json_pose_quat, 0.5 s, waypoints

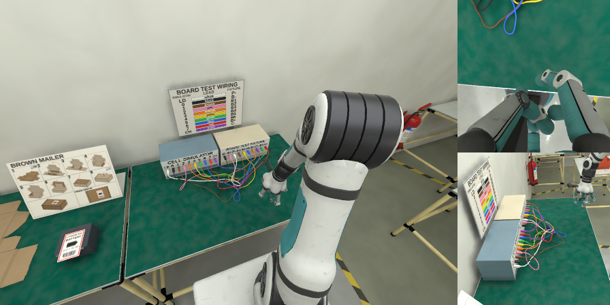R 428 -164 1018, 19 14 -97, -78 -58 -23, 39, tips 0 28 100, 17 -6 146, 16 22 109, -16 22 108, -17 -5 147. Base. Camera 19 159 1732, 69 -24 -68, -32 -95 0
{"arm": {"position": [0.428, -0.164, 1.018], "rotation": [0.104, -0.888, 0.445, -0.053], "gripper": 0.039, "thumb": [0.000, 0.028, 0.100], "index": [0.017, -0.006, 0.146], "middle": [0.016, 0.022, 0.109], "ring": [-0.016, 0.022, 0.108], "little": [-0.017, -0.005, 0.147]}, "base": [0.000, 0.000, 0.000]}

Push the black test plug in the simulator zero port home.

{"arm": {"position": [0.422, -0.172, 1.018], "rotation": [0.110, -0.859, 0.495, -0.064], "thumb": [0.000, 0.029, 0.100], "little": [-0.018, -0.006, 0.147]}}
